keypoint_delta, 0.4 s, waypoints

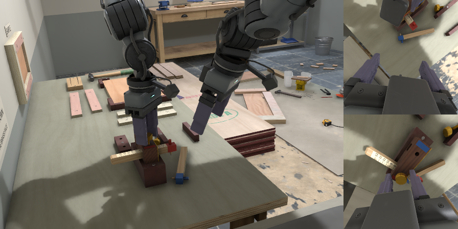R -83 361 739, 0 100 0, 44 0 90, 41. L 64 292 669, -31 93 18, 50 0 86, 94. Base. Camera 482, -2 38 92, 100 6 0

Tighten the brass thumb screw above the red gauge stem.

R501501500518499536482499462 B500500500
